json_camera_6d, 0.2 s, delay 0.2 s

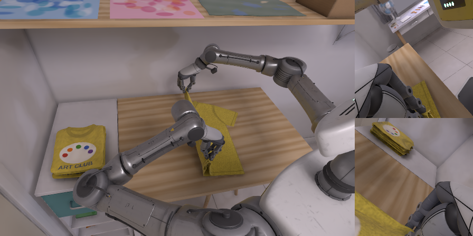R 40 -148 1100, -9 70 71, -98 6 -18, 0, tips 16 38 135, 23 55 136, 5 53 136, -11 51 132. L 126 145 805, -4 76 65, -98 9 -16, 0, tips 17 -40 134, 27 -52 135, 9 -52 136, -11 -51 132. Base. Camera 1557, 7 -72 -69
{"right": {"position": [0.040, -0.148, 1.100], "rotation": [0.170, 0.715, -0.678, -0.981, 0.058, -0.185], "gripper": 0.000, "thumb": [0.016, 0.038, 0.135], "index": [0.023, 0.055, 0.136], "middle": [0.005, 0.053, 0.136], "ring": [-0.011, 0.051, 0.132]}, "left": {"position": [0.126, 0.145, 0.805], "rotation": [0.176, 0.643, -0.745, -0.984, 0.088, -0.157], "gripper": 0.000, "thumb": [0.017, -0.040, 0.134], "index": [0.027, -0.052, 0.135], "middle": [0.009, -0.052, 0.136], "ring": [-0.011, -0.051, 0.132]}, "base": [0.000, 0.000, 0.000]}

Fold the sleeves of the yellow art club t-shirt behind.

{"right": {"position": [0.009, -0.125, 1.115], "rotation": [0.170, 0.719, -0.674, -0.981, 0.056, -0.188], "gripper": 0.000, "thumb": [0.020, 0.071, 0.120], "index": [0.021, 0.037, 0.127], "middle": [0.005, 0.041, 0.130], "ring": [-0.011, 0.052, 0.132]}, "left": {"position": [0.094, 0.167, 0.818], "rotation": [0.177, 0.642, -0.746, -0.983, 0.087, -0.159], "gripper": 0.000, "thumb": [0.021, -0.070, 0.120], "index": [0.020, -0.035, 0.127], "middle": [0.006, -0.042, 0.130], "ring": [-0.011, -0.052, 0.132]}, "base": [0.000, 0.000, 0.000]}
